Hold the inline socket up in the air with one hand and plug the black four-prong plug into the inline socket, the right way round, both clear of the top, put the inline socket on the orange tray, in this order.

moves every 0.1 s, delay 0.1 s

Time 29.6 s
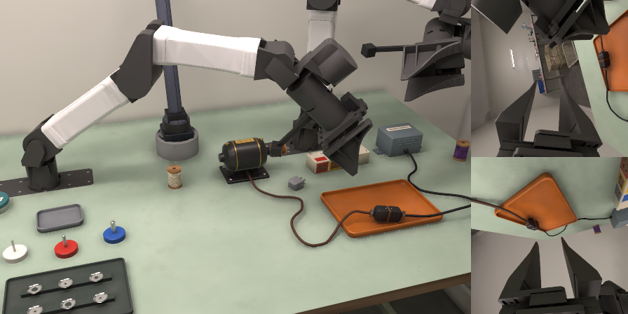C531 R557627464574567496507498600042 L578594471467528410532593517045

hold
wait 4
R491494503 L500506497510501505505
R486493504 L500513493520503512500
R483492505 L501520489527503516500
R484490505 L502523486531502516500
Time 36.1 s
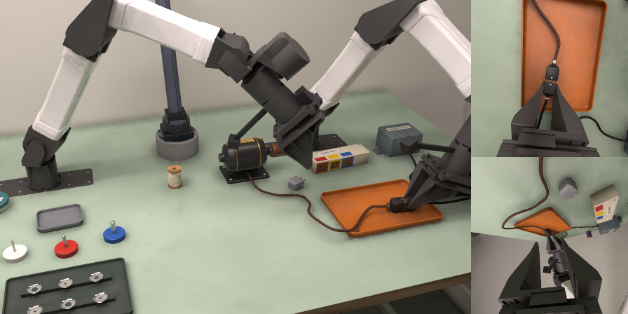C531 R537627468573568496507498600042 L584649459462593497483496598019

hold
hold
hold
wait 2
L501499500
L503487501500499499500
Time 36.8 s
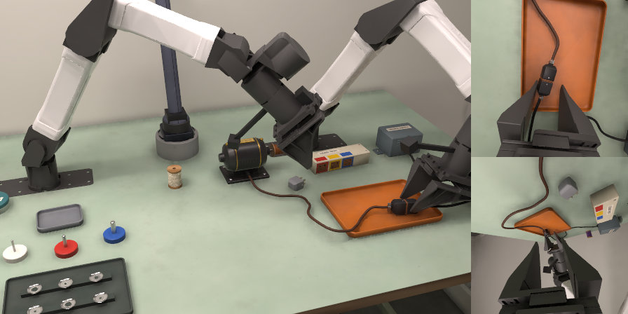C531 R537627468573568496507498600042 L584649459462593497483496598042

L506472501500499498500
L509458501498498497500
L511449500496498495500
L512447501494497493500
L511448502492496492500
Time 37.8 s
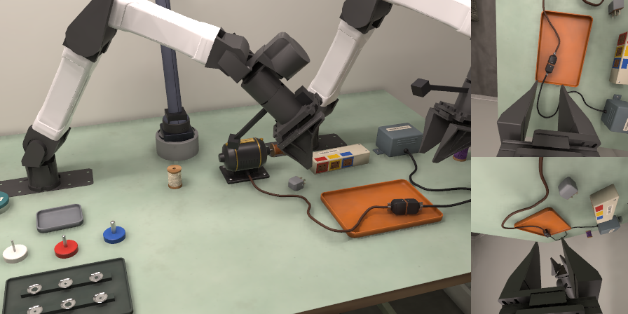C531 R537627468573568496507498600042 L590623460474596485477509597042

L501492500
hold
hold
hold
hold
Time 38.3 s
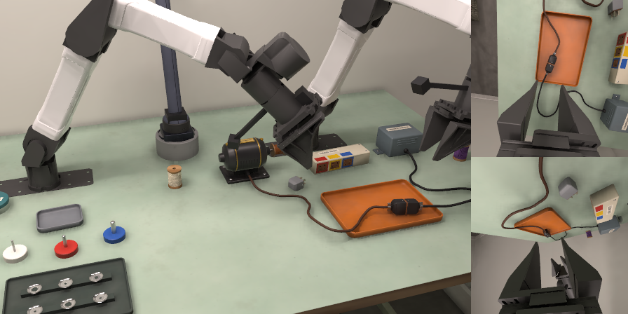C531 R537627468573568496507498600042 L590622460474596485477509597042

hold
hold
hold
hold
hold
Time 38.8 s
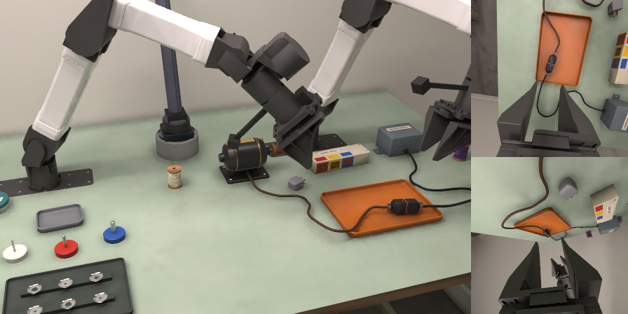C531 R537627468573568496507498600042 L590622460474596485477509597042

done
